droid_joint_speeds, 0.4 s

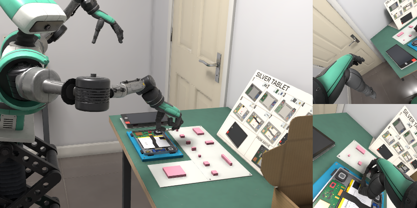R joints 110 58 -108 112 57 -60 65, 558 -198 893, 1 -1 -100, 100 0 1, 13, tips 18 27 107, 18 65 108, 7 44 65, -10 42 58, -21 41 52. L joints 116 65 -58 126 -90 105 -122, 400 208 1167, 0 0 -100, -100 0 0, 96, tips 15 12 123, 21 -106 124, 4 -106 125, -13 -107 122, -28 -104 102. Torso joints 208. Base. Camera 83 -1512 1494, 29 90 -33, 96 -29 3

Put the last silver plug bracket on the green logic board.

[-0.03, 0.01, -0.08, 0.44, -0.28, -0.19, 0.49, 1.00, 0.000, 0.000, 0.000, 0.000, 0.000, 0.000, 0.000, 0.000, 0.000, 0.000, 0.000, 0.000, 0.000, 0.000, 0.000, 0.00, 0.00, 0.00, 0.00, 0.00, 0.00, 0.00, 0.00, 0.000, 0.000, 0.000, 0.000, 0.000, 0.000, 0.000, 0.000, 0.000, 0.000, 0.000, 0.000, 0.000, 0.000, 0.000, 0.000, 0.000, 0.000, 0.000]
